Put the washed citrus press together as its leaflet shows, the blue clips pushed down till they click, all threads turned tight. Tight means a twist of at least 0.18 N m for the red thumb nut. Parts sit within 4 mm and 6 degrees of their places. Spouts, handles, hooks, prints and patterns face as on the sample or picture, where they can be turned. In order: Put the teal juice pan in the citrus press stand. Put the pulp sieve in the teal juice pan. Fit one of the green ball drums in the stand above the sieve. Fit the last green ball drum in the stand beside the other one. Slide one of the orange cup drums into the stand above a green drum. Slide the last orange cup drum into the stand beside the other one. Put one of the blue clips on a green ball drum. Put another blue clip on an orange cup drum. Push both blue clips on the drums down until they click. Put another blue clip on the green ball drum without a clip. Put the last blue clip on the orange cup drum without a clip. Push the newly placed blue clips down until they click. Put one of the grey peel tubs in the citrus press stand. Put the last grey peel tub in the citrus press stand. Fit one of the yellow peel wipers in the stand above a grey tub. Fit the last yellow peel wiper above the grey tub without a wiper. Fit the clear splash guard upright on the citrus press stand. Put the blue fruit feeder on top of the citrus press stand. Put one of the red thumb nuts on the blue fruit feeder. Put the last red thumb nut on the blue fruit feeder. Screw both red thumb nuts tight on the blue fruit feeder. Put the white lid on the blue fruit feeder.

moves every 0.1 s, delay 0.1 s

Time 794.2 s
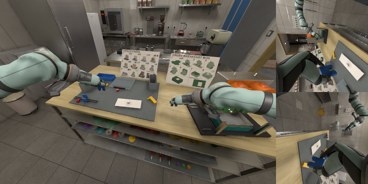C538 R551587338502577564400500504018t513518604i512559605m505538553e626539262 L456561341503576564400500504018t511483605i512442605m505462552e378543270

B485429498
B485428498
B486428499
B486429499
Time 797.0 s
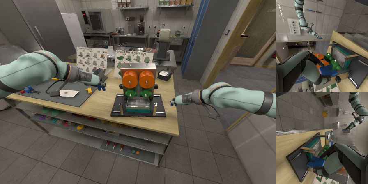C538 R551587338502577564400500504018t513518604i512559605m505538553e626539262 L456561341503576565400500504018t512483605i512442605m505462552e378543271

hold
hold
hold
R489498503 L509498502
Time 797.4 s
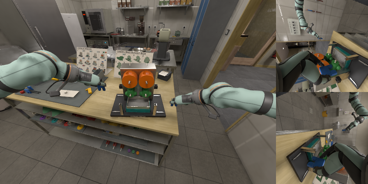C538 R551587338502577564400500504018t513518604i512559605m505538553e626539262 L456561341502576565400500504018t512483604i512442605m505462552e377543271

R477498507 L520498506
R465499513501499500500 L531499511
R456499517502499500500 L540500515501500501500
R452499518 L544499516
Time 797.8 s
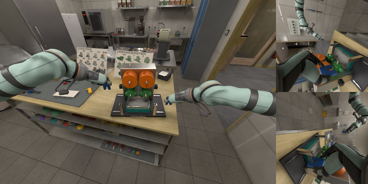C538 R542587342502577564400500503018t513518604i512559605m505538553e621542271 L464561345503576564400500504018t512483604i512442605m505462552e383545279

R452498517501499499500 L544498516
R454497519502499499500 L540498519
R458498523502499500500 L534498523
R473499527 L520499526
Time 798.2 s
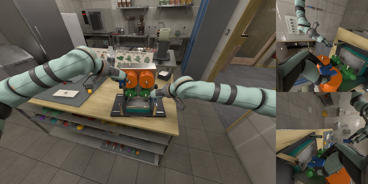C538 R519587352502576565400501502018t513518604i512559605m505538553e602547290 L485561354502576565400499504018t512483604i512442605m505462552e402546296

R489499528 L508500526
R497502525 L502502522
R500505520 L501504517
R501503511 L500503509
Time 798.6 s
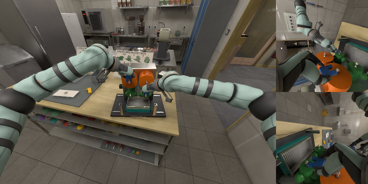C538 R514588364502575566400501502018t513518604i512559605m505538553e595549294 L489563365502576565400499504018t512483604i512442605m505462552e408548299

L500500502501500500500
hold
hold
hold
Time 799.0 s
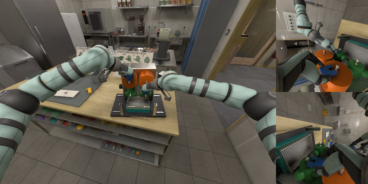C538 R514589366501575566400501502018t513518604i512559605m505538553e595549294 L489564366502576565400499504018t512483604i512442605m505462552e408549299

hold
R500499499
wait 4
R500501500501500500500 L500502499502499500500
R500504501 L500505499503499499500
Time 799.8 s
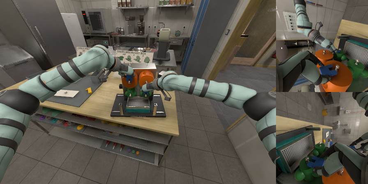C538 R514589366502575566400501502018t513518604i512559605m505538553e595549294 L489564367502576565400499504018t512483604i512442605m505462552e408549300

R500506500 L500505499502500499500
R499506499 L499505499
R500506498501500500500 L500507499501500500500
R500507498 L500507499
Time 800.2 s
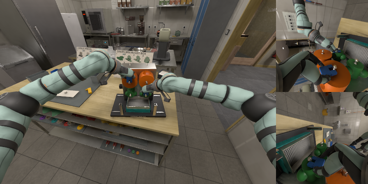C538 R514592366501575567400500502018t513518604i512559605m505538553e594551294 L488566367502574567400500503018t512483604i512442605m505462552e407551299

R500507499 L500507498501500500500
R500506499501500500500 L500507498
R500503498 L500504499501500500500
R500502499
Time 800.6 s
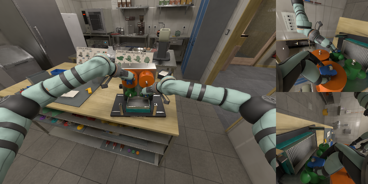C538 R514595366501574568400500502018t512518604i512558605m505538553e594553294 L488570367502573569400500503018t512483604i512442605m505462552e407554299

hold
hold
hold
Rt501510498i502490498 Lt502490498i502510498
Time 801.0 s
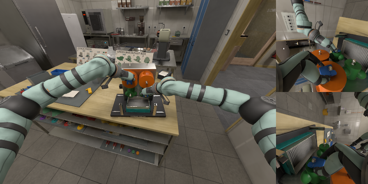C538 R514596367501573568400500502018t512518604i512558605m505538553e594554295 L488570367502572569400500503018t511483604i512442605m505462552e407554299

Rt499500500i500500501 Lt501500500i500500501
Rt500499500i500501500 Lt500501500i500499500
Rt500499500i500502500 Lt500501500i500499500
Rt500499500i500502499 Lt500502500i500499499
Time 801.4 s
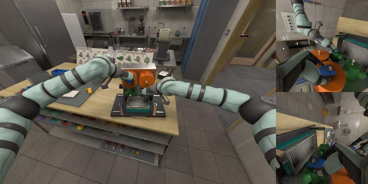C538 R514596367501573568400500502021t511516605i512560606m505538553e594554295 L488571367502572569400500503020t510484604i512440606m505462552e407554299

Rt500498500i500503500 Lt500502500i500498500
Rt500493500i500507500m500499504 Lt501508500i500491499m500501504
Rt501495500m500500505 Lt502508500i501493500m500502506
Rt501498500m500500505 Lt502504500m500501507
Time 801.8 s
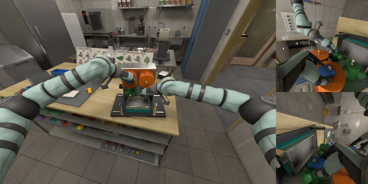C538 R514596366502574568400501502025t511513605i512564606m505537554e594554294 L488571367502572569400500503025t511487604i512437606m505463553e407554299

Rm500500505 Lt501499500m500500505
R500494498m500500504 L500494499499500500500m500499504
R501487499498501500500m500500503 L500487499497500500500
R501482500497501500500m500500502 L500481499496500500500
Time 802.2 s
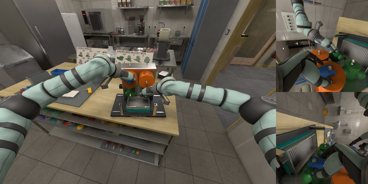C538 R514595366502574568400501502029t512511605i512567606m505537560e594553294 L488570367502573568400500503030t512490604i513432606m505464561e407553299

R500480500497500501500e498485501 L500480500496499500500t500499500m500500501
R502482499498500501500e498488501 L498483500
R505486499 L495487499
R509491499 L491491499
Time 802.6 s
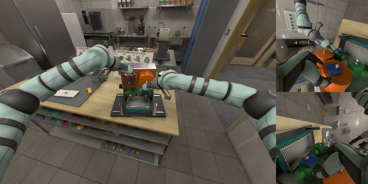C538 R514588367501576564400500503029t512511605i512567606m505537562e594548294 L488563367502576565400500502029t512489604i513432606m505463562e408548300

R514496498 L486496499
R514500498 L486500499
R511503499 L490502499
R506505499 L494504499
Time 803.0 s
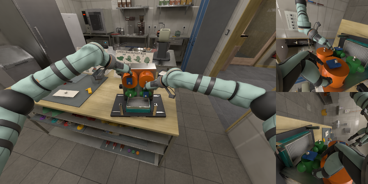C538 R520587367501576565400500503029t512511605i512567606m505537562e598547292 L483561368502576565400500502029t512489604i513432606m505463562e405548298

R503506499 L498506499
R500507499 L500508499
R500507499 L500508500
R500507499 L500507500i500501500
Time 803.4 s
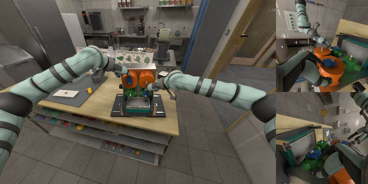C538 R521590367501576565400500502029t512511605i512567606m505537562e599549292 L481564368502576565400500502029t512489604i512432606m505463562e404550297

R500510501i501500500 L500510501499500501500i501501500
R500513502i502500500 L500513503
R500516502i503500500 L500515504i503502500
R499517503 L500516504
